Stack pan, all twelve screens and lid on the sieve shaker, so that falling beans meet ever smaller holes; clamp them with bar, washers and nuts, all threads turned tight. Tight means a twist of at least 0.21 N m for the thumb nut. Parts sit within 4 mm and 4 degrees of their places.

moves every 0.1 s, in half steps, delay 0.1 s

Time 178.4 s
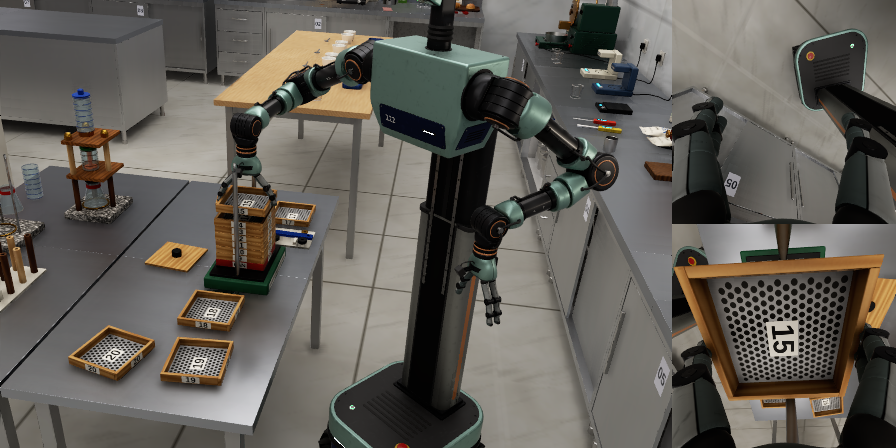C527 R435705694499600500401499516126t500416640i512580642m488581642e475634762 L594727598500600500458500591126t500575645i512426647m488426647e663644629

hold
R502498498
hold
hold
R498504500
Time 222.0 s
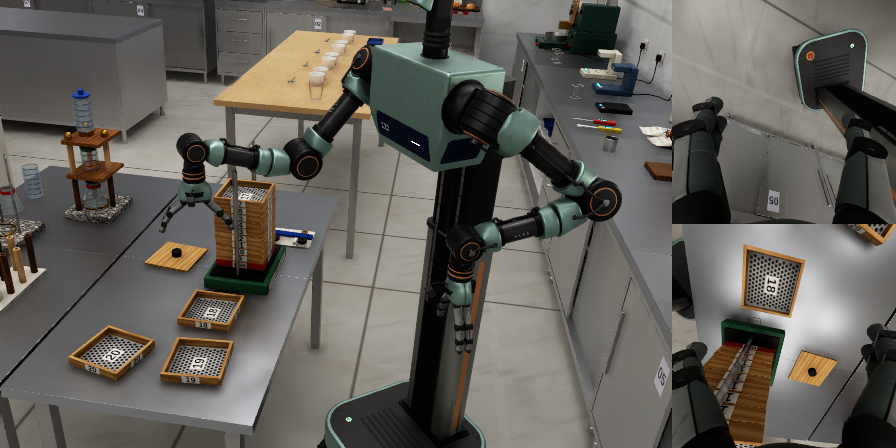C527 R407704643500600500401500489126t500409634i512591636m488591636e477663677 L574727570500600500478500598126t500575645i512426647m488426647e648643586

hold
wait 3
R502500502
hold
hold
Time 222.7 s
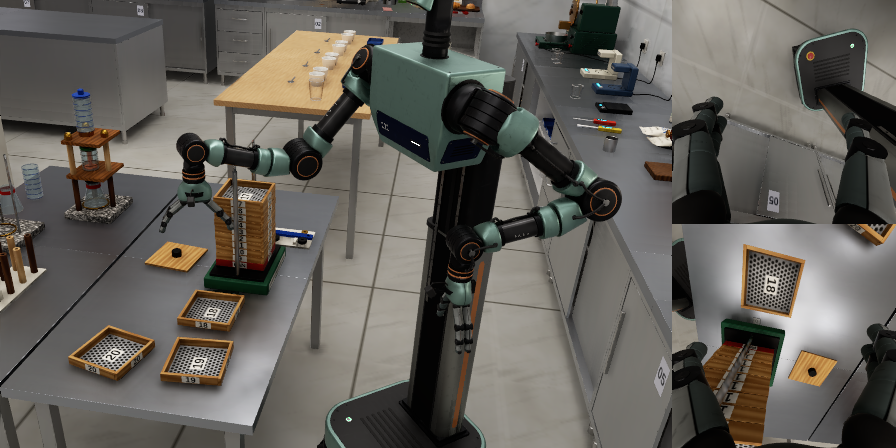C527 R407705643500600500401500489126t500409634i512591636m488591636e477663677 L574727570500600500478500598126t500575645i512426647m488426647e648643586

R502498502
hold
B501502498
B506509491
B513519481
B520529471
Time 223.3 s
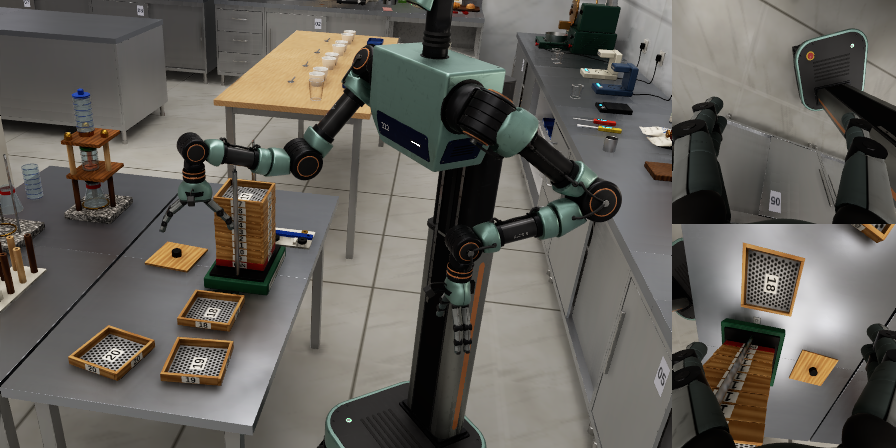C527 R407705645500600500400500491126t500409634i512591636m488591636e477663677 L573727568500600499480501598126t500575645i512426647m488426647e647644584

B526537463
B531545456
B535550451
B537553446
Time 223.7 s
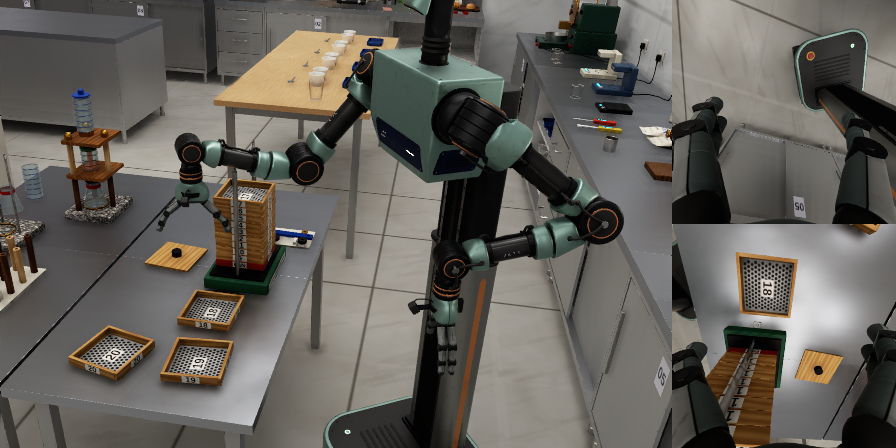C527 R405705642500600500400500502126t500409634i512591636m488591636e479663668 L561727547500600500491500600126t500575645i512426647m488426647e638643558

B539553444
B539554444
B538552447
B534549451
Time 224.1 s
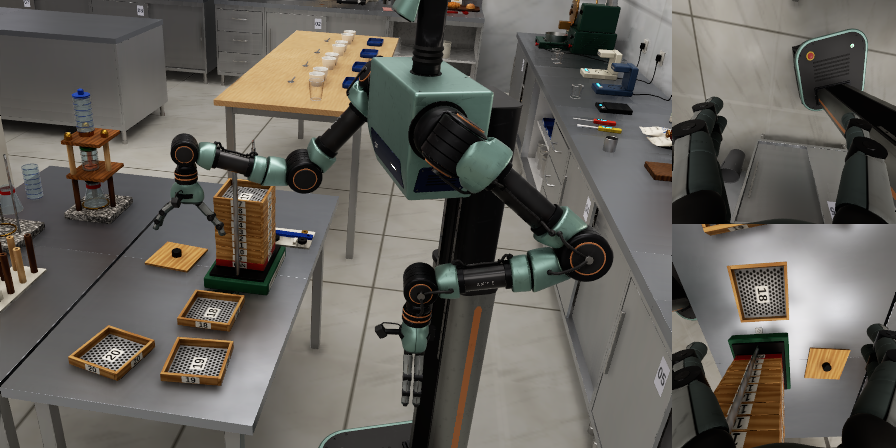C527 R402705640500600500402500518126t500409634i512591636m488591636e479663655 L541727522500600500507500600126t500575645i512426647m488426647e619644520

R502498502 B530543456
B524535464
B519526473
B512518481
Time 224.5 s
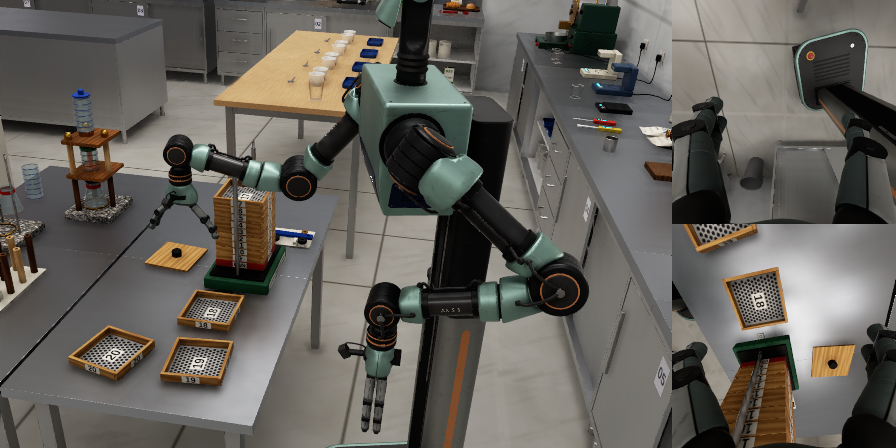C527 R399705639500600500405500530126t500409634i512591636m488591636e478663644 L523728505500600500519500598126t500575645i512426647m488426647e599643492

B505508491
hold
hold
hold
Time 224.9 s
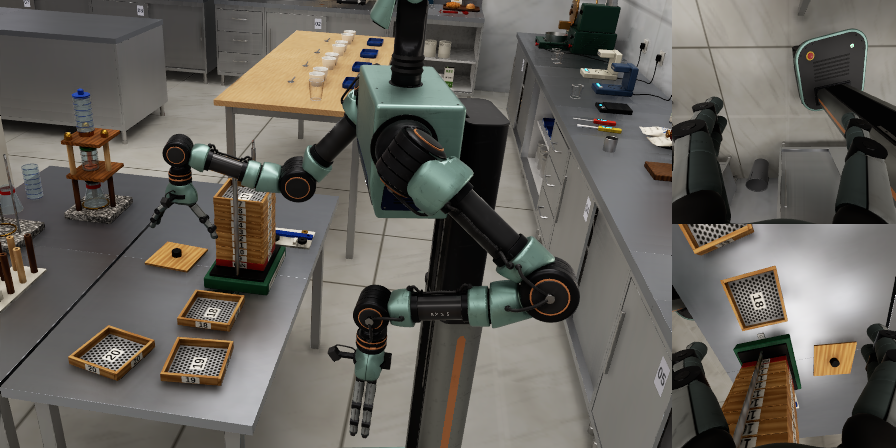C527 R399705640500600500405500532126t500409634i512591636m488591636e477663641 L519727503500600500522500598126t500575645i512426647m488426647e593643486

hold
hold
hold
hold
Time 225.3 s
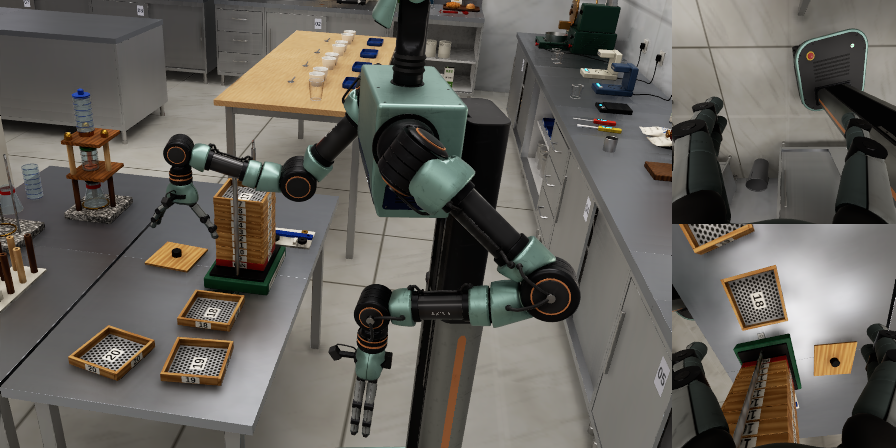C527 R399705640500600500405500532126t500409634i512591636m488591636e477663641 L519727503500600500522500598126t500575645i512426647m488426647e593644486

hold
hold
hold
R509518498500498500500
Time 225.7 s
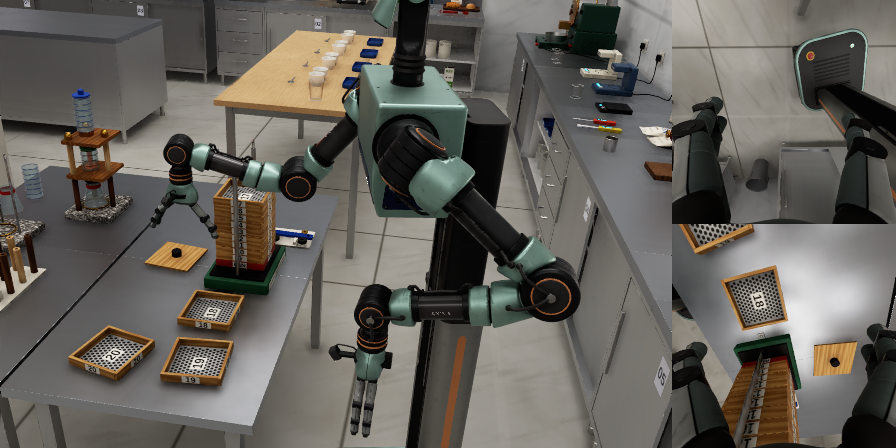C527 R399705640500600500405500532126t500409634i512591636m488591636e477663641 L519727503500600500522500598126t500575645i512426647m488426647e593643486

R516540493500496500500
R527564488500492500500
R532578486500492502500
R536592485500490500500
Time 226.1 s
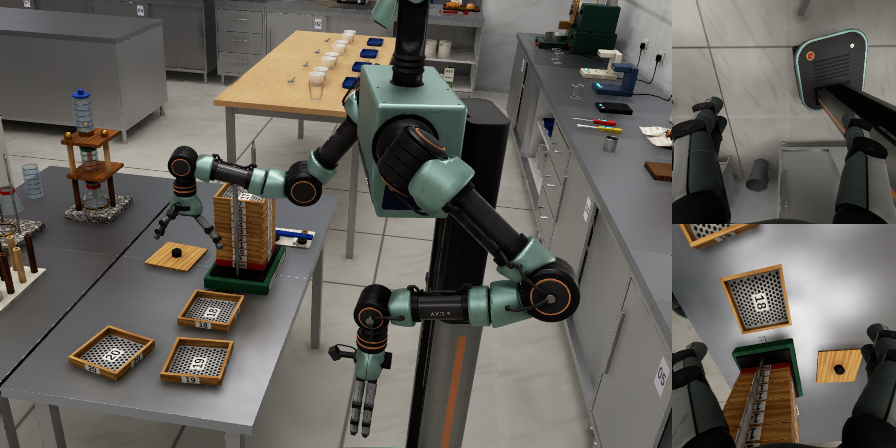C527 R403715638500600500404500529126t500409634i512591636m488591636e481666640 L519727503500600500522500598126t500575645i512426647m488426647e593644486

R536594485500490500500
R536596483500490500500
R536594483500490500500
R536590485500490502500
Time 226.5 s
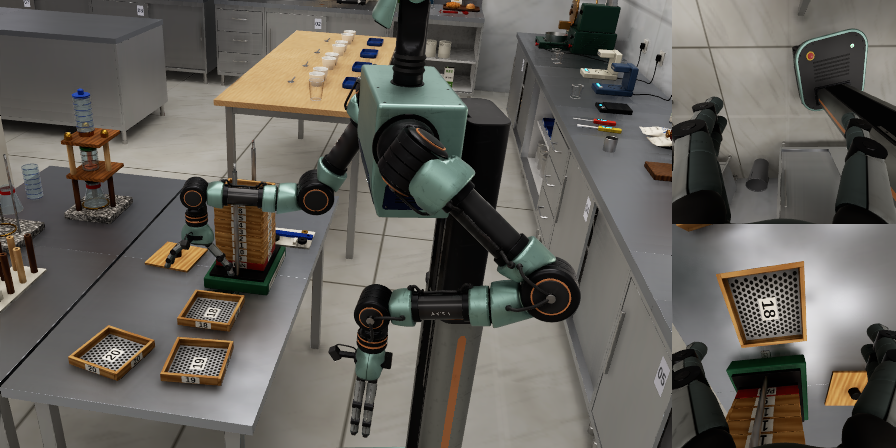C527 R410735635501600500402500522126t500409634i512591636m488591636e488670637 L519727503500600500522500598126t500575645i512426647m488426647e593644486

R533582489500492502500
R528566492500494500500
R518546494500494500500
R511522498
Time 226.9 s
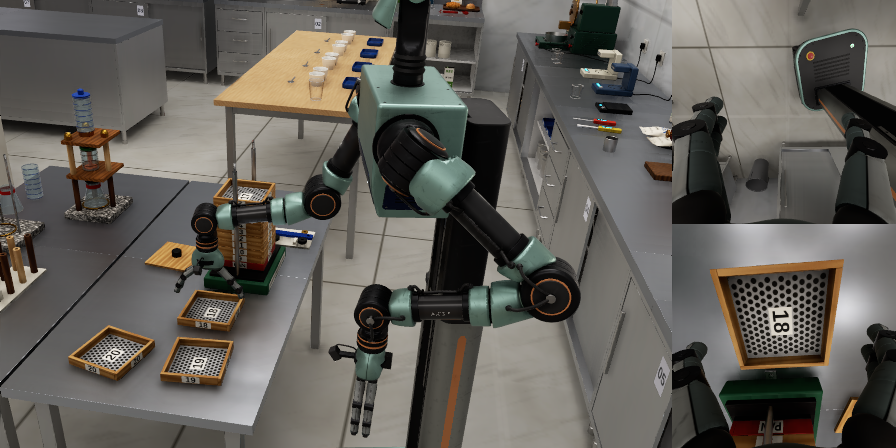C527 R416751633500600500401500516126t500409634i512591636m488591636e493673635 L519727503500600500522500598126t500575645i512426647m488426647e593644486

R504506501
hold
hold
hold
R502510500
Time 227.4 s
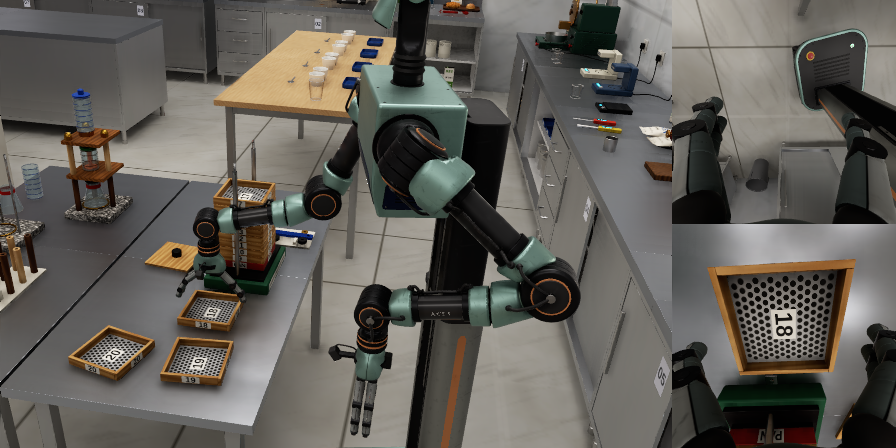C527 R417753632500600500401500515126t500409634i512591636m488591636e493673635 L519727503500600500522500598126t500575645i512426647m488426647e593644486

R502524500500502502500
R502534498
R500534498
R500530500
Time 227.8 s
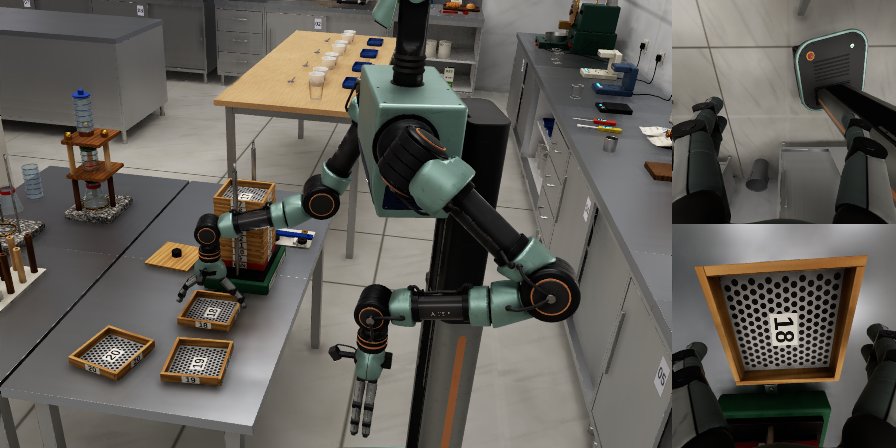C527 R417759632500600500401500516126t500409634i512591636m488591636e492672635 L519727503500600500522500598126t500575645i512426647m488426647e593644486

R500526500
R502516500
hold
hold
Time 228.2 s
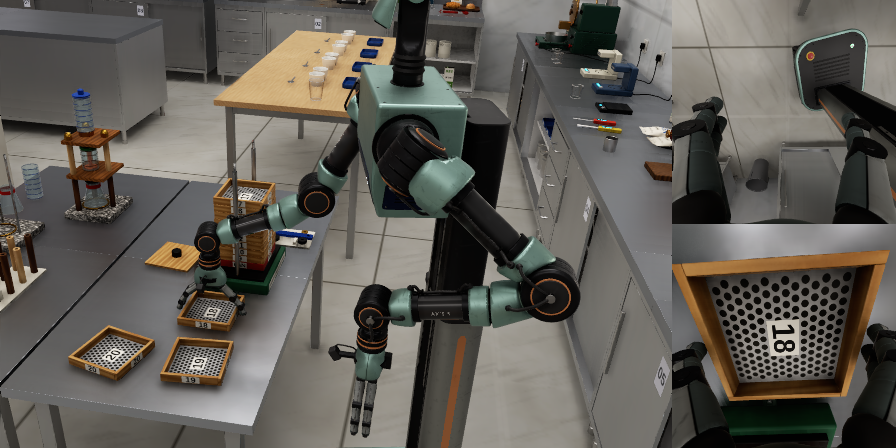C527 R417763632500600500401500516126t500409634i512591636m488591636e489671634 L519727503500600500522500598126t500575645i512426647m488426647e593644486

hold
Rt500502502i500496503m500496503
Rt500503503i500495504m500495504
Ri500495504m500495504
Rt500504504i500495504m500495504
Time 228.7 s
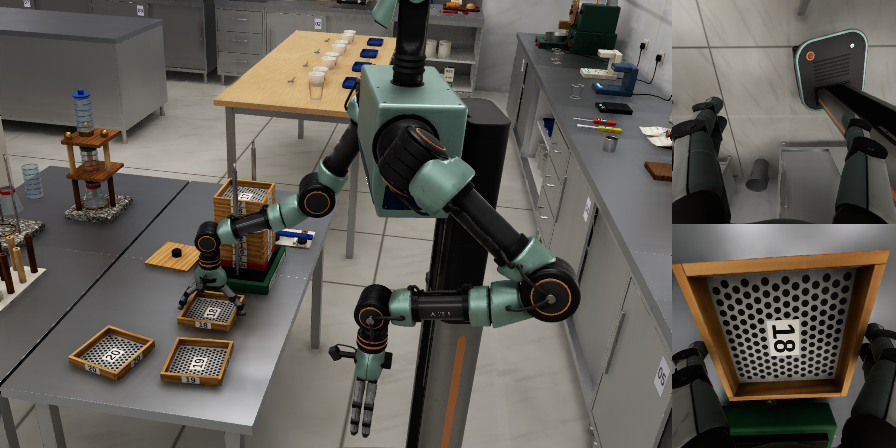C527 R417763632500600500401500516126t500411636i512588638m488588638e489671634 L519727503500600500522500598126t500575645i512426647m488426647e593644486

Rt500505504i500494504m500494504
Rt500507504i500493504m500493504
Rt500508504i500495502
Rt500519508i500487505m500486505
Rt500531510i500477508m500477508
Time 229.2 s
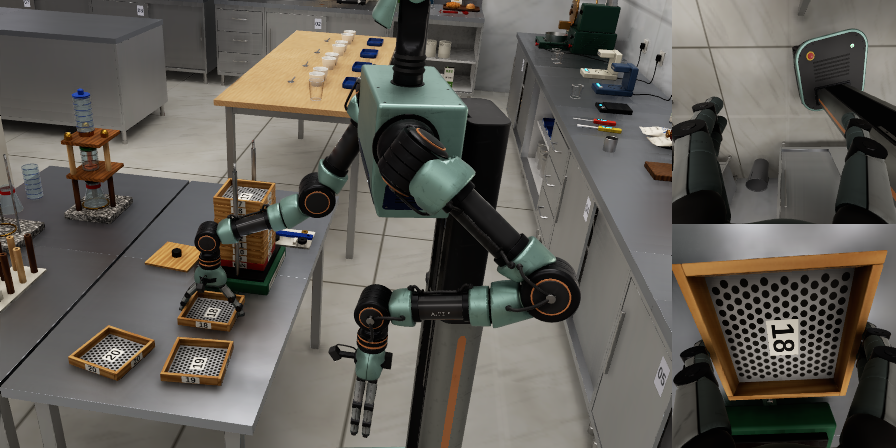C527 R417763632499600500401499516126t500415640i512584641m488584641e489671634 L519727503500600500522500598126t500575645i512426647m488426647e593644486

Rt500535511i500474509m500473509
R500496500
R500476502t500532510i500474509
R495448503
R488420508500500500500
R481400512
